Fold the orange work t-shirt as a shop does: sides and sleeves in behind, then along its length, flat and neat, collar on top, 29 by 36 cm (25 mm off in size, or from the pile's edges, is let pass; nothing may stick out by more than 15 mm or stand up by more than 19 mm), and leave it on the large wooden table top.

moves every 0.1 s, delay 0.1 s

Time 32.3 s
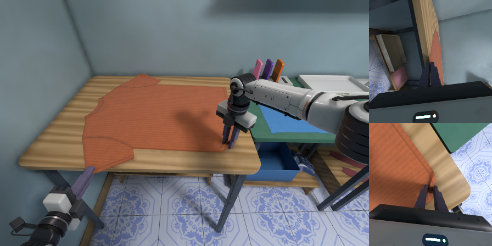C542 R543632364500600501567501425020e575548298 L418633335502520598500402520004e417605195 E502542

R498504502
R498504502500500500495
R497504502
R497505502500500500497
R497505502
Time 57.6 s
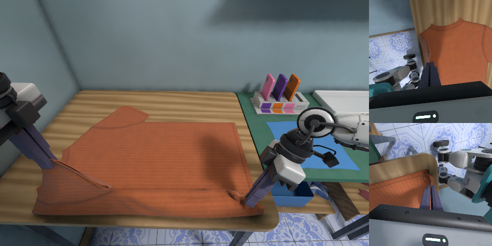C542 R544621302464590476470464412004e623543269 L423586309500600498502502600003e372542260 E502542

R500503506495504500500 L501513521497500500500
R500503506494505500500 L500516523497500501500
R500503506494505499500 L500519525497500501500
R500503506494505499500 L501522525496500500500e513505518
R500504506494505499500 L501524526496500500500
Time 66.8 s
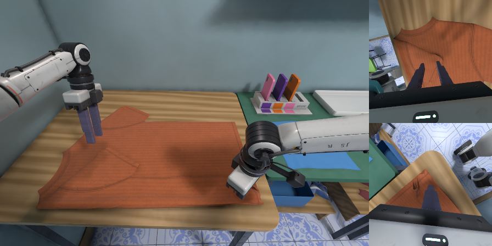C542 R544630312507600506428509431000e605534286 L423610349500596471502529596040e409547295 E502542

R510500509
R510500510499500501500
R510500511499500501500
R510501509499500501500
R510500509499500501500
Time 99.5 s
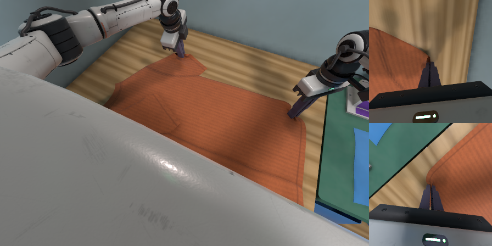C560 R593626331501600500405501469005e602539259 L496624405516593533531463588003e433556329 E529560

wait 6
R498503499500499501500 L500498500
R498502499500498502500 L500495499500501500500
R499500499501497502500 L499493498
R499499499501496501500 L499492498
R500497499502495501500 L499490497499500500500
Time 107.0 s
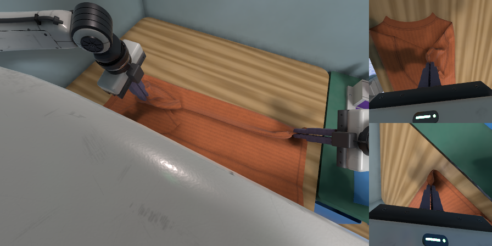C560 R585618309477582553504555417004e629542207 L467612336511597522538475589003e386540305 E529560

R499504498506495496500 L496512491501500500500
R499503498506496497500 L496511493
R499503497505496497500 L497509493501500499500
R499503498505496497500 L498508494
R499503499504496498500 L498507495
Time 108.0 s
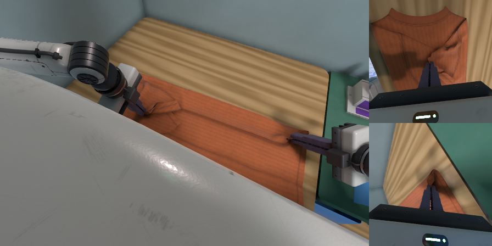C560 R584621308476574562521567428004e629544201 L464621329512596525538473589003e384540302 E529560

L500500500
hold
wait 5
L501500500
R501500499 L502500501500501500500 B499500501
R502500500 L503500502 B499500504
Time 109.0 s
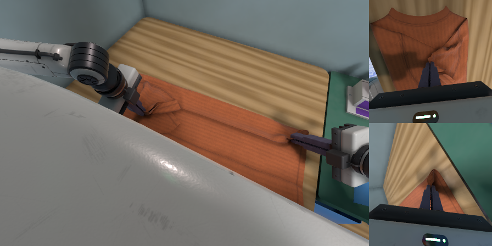C560 R585621308477574563522567429004e629544201 L464621329512596525538473589003e384540302 E529560

R503500500500501500500 L503500503 B498500507
R504500501 L504500504500501500500 B496500510
R506500500500501500500 L507500505 B495500512
R508499498500502500500 L509500506500502500500 B495500514
R510500498500502500500 L512500507500503500500 B494500516
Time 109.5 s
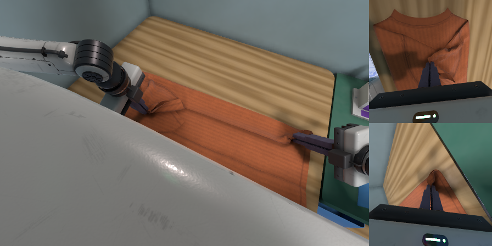C560 R587621308477574563520567429004e629544200 L467621331512596524539473588003e386542304 E529560

R511500497500502500500 L514500508500503500500 B493500518
R513500496500503500500 L515500509500503500500 B493500520
R514500495500504500500 L517500509500503500500 B493500521
R514501495500504500500 L519500509500503500500e515507513 B492500522
R515500494500504500500 L520499509501504500500 B491500522
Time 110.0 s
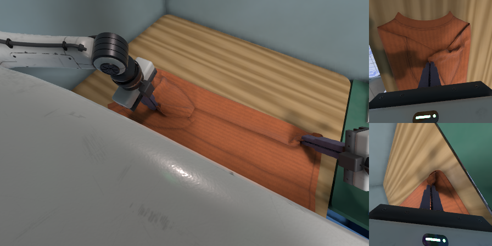C560 R594621305481574564516567427004e629543196 L476621336513596523544473586003e392548310 E529560

R516499492500504500500 L520499509501504500500 B491499523
R516500491500504500500 L521500509500504500500 B492499523
R516500491500504500500 L523500509500504500500 B492500522
R516500491500504499500 L522500508500505500500 B492500521
R515500491500504499500 L521500507500505499500 B493500520
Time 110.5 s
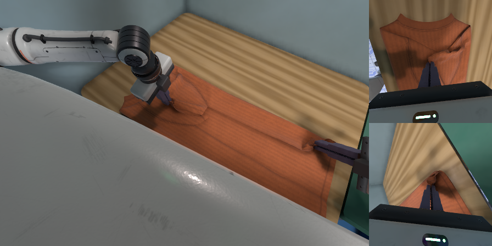C560 R603621301486574565510567426004e628541190 L487621341515596522551473582003e403553317 E529560

R514500490500504500500 L520500506500504499500 B493500519
R514500490500504500500 L520500506501503500500 B494500517
R512500491500503500500 L518500505501503500500 B494500515
R511500491500503500500 L517500503500504500500 B495500513
R510500491500503500500 L515500502500503500500 B496500511
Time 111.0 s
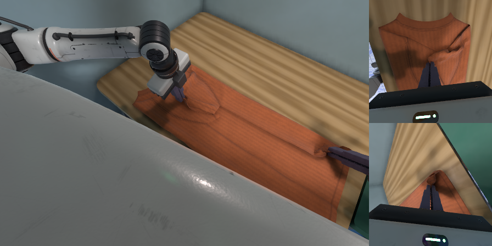C560 R610621297491574566505567426004e628540184 L497621344517596521556473578003e411555322 E529560

R508500492501502500500 L512500502500502500500 B497500508
R507500493500502500500 L510500501500502500500 B498500505
R505500494 L509500500500502500500
R503500495500501500500 L506500500
R502501496 L504500500500501500500
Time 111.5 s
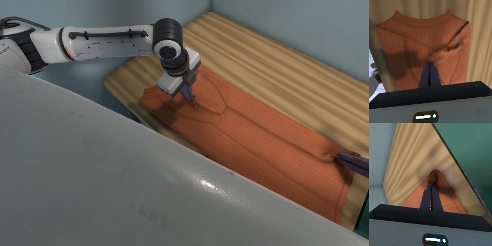C560 R614621292494574567502567426004e627539179 L504621345518596520560473575003e418557324 E529560

R501500497 L502500499
L501500499
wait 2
R500500500
L500499500
L500498500502501501500
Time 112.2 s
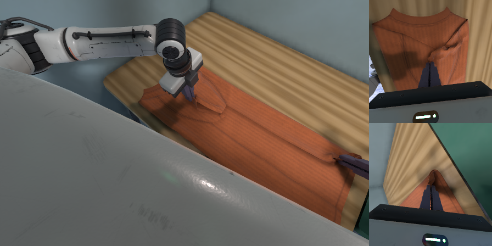C560 R615621291494574567501567426004e627539179 L505621345518596520560473575003e418557324 E529560

L501496501503502501500
L501494501504502501500
L501493501504503501500
L502493501505504502500
L502492500506504502500
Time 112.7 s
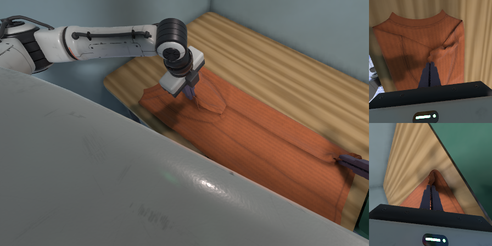C560 R615621291494574567501567426004e627539179 L505619345517595525563470571003e419557325 E529560

L502492500507504502500
L502493500508504503500
L502493501508505503500
L503494501508505503500
L502495500509505503500
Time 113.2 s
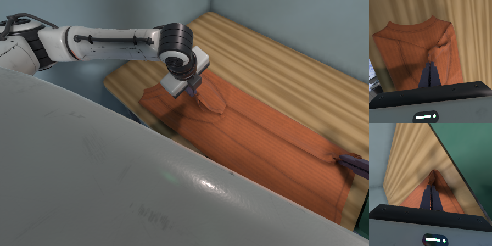C560 R615621291494574567501567426004e627539179 L506614346515592537571464560003e422556326 E529560

L502496500510506503500
L502498499510506503500
L501500497509506503500
L499501496510506503500
L498502495510506503500
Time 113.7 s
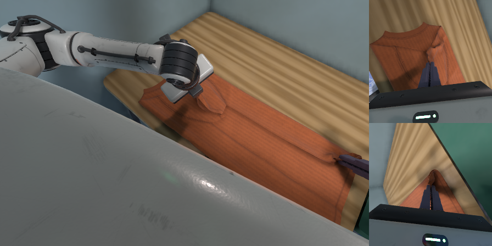C560 R615621291494574567501567426004e627539179 L507613345515584552579459545003e424558326 E529560

L497503494510506503500
L497504494509506503500
L497505494508505503500
L497505495507504503500e503503500
L498505496506504502500e502501500
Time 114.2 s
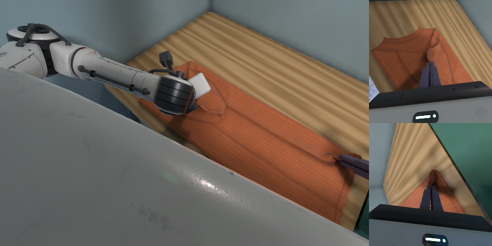C560 R615621291494574567501567426004e627539179 L506615342516576563585457530003e425560325 E529560

L498506496505504502500
L497507496505503502500
L498506496505502502500
L498506496504502501500
L498506497503502501500
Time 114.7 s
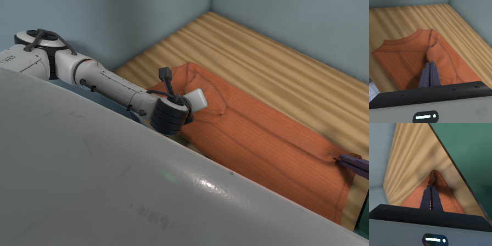C560 R615621291494574567501567426004e627539179 L505618340517569570589458519003e426563325 E529560

L499504498502502501500
L499503499502502501500
L499502499
hold
hold
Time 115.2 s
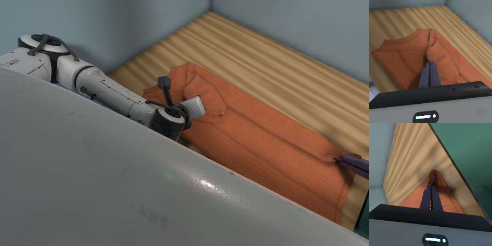C560 R615621291494574567501567426004e627539179 L504620339518567572590459515003e425564324 E529560

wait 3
R500500499 L500500500499499498500
R500500498501500500500 L500500500499499496500
R500500496502500500500 L500500500499499494500
R500500495503500500500 L499500500498498493500
R501500495503500500500 L499500500498497492500
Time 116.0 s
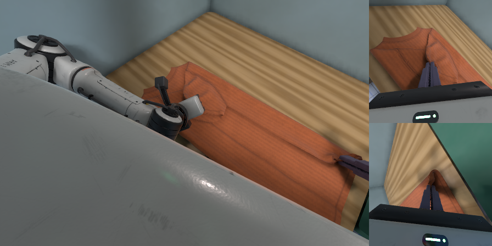C560 R615621290494573568501568427004e626538177 L504620339521567571587454518003e423564323 E529560

R501500495503500500500 L499501500498497491500
R500501494503500500500 L499501500498497491500
R500501494503500500500 L500500500498498491500
R501500495503500500500 L500500500498498491500
R500500495 L499500500498498492500e490496497
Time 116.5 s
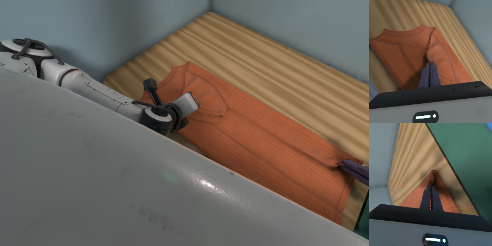C560 R615621287494569572501572431004e625537174 L503621339528566570578442524003e417564321 E529560

R500500496502501501500 L499500500498498494500
R501500497502501501510 L500499501499499496510
R501500499501500500508 L500500501500499498500
R500500500500500499517 L501500500500500499518
R500498502 L502498500
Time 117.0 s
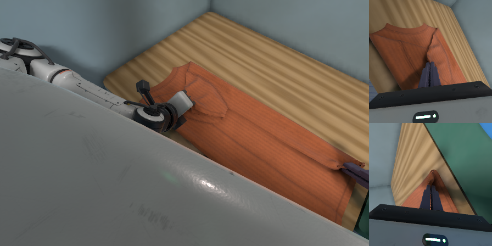C560 R615621285494567574500574433004e624537172 L503620339532564569571435528009e413563319 E529560

R500497503500500500518 L503497501500500500509
R500496503 L503497501
R500496503500500500504 L503496501500500500504
R500494502 L503495500
R500493500 L502495498
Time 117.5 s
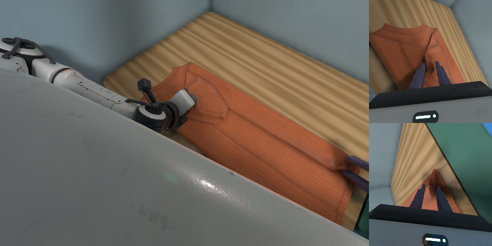C560 R615619287494567574500574433034e624537172 L505619339533564569570435528034e414563320 E529560

R501494496 L499494496
R501493493 L497493494
R500491491 L495491492
R500489490 L494490490
R501486489 L494490491497501502500
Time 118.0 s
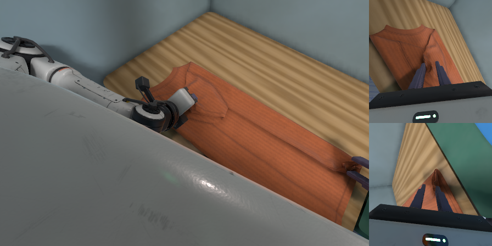C560 R615616284495567574500574433034e623535168 L504615337533564569570435528034e414562320 E529560

R500483489 L495489493494502504500
R500481491 L497488497492502506500
R500481493 L499488500490503507500e501479509
R500484495 L500487500488504508500
R501487497 L500486500486505509500
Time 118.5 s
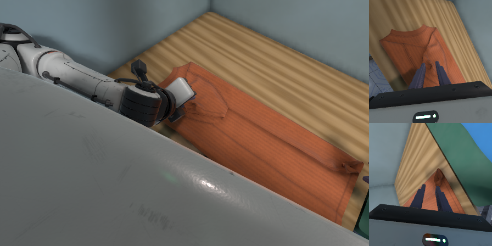C560 R616605278495567574500574433034e618530159 L502608334529576558577446533034e413553323 E529560

R500491498 L500487500485505510500
R500493500 L500488500486505509500
R500494501 L500489499486505509500
R500495500 L500490499487505508500
R500497500 L500491500489504507500
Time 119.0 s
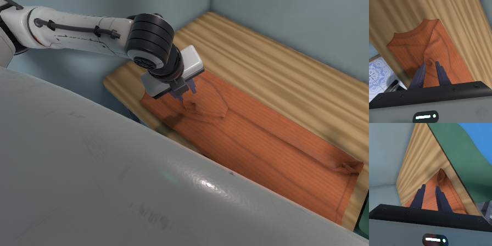C560 R616601278495567574500574433034e617529158 L502602334520591535587467536034e415546326 E529560

R500498500 L500493500491503506500
hold
R500499500 L500499500499500501500
hold
hold
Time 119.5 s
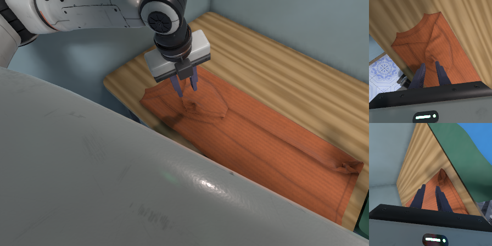C560 R616600278494567574500574433034e617529157 L502598334513597522591479535034e419543328 E529560

R500501502498499500497 L501501501499499500497
R500501505496498499495 L501501503499498500495
R499502507495497498500 L502501505499496501500
R499502508494497498500 L503501505498495501500
R499501509493496498500 L504501505497495501500
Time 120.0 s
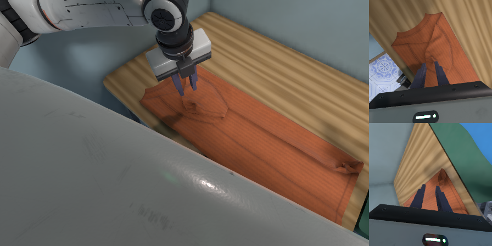C560 R615600280493571571503571429034e619530160 L502599335512597521590480539029e420543329 E529560

R499502509492495497496 L504501506497494501496e507496503
R499503510491495497500 L504502507497493501500e508496503
R499503511490495497500 L505503508497493501500e509502502
R498504511489495497500 L505504508496493501500e510503502
R498505511488494496496 L505505508496492501496
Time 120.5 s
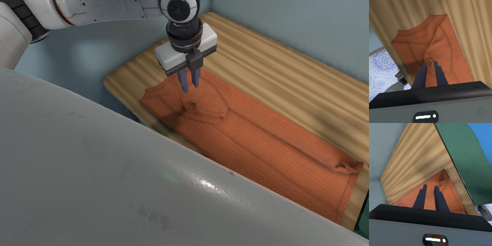C560 R615602286492583556514556419025e626535176 L505600339507599516584485552025e426544331 E529560

R498505511488493496500 L505505508496491502500
R498505510488493496500 L505506508496491502500
R498505509487493496500e507500538 L505507508496491501500
R498506508487493495495e504499541 L505508507496490501495
R498506508487493495500 L505509507496490502500
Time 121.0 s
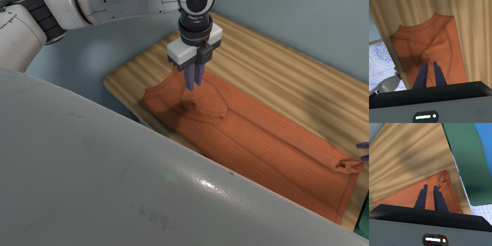C560 R613604291492593536528537411021e629536192 L507603343503600509576492565021e431544332 E529560

R497508506487494496500 L506510506496491502500
R498508505487493496500 L505511506496491502500
R498506505487493495500 L505510506496491501500
R497507503488494495500 L505510505496491501500
R497507503489494496497 L505510505496492501497
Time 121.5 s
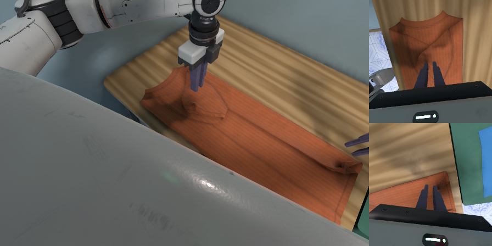C560 R612609294498600509543509410016e628538216 L510610346498600499561502579016e439548332 E529560

R497508502490495497500 L505511504498494501500
R497509502493496498500 L504513504499497500500
R497514502496498498500 L503515504500499500500
R498519502 L503516504
R498520502500500500500 L503516503
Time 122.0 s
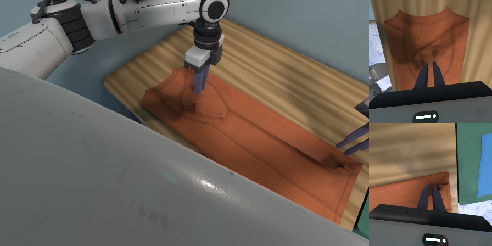C560 R611614295502600495549495413013e625539225 L512616349497600496555505583016e442551332 E529560

R498519502 L502515502
R498517501 L502512502
R499513501 L501509501
R500507500 L501505501
hold
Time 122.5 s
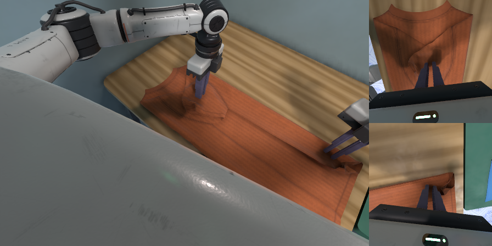C560 R610624296502600495549494413013e624543227 L514624350497600496555505583013e444554331 E529560

L500500500
hold
hold
R500501501 L500501500
R500502500 L500502500
R500503500 L500503500
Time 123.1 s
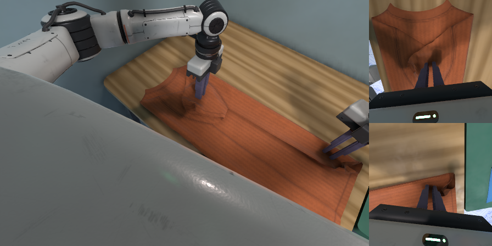C560 R610625296502600495549495413013e624544227 L514624350497600496555505583013e444554331 E529560

R500503500 L500503500
L500503500
R500502499500500500507 L499503500500500500507
L499502499
R501502498500500500515 L499502498500500500515
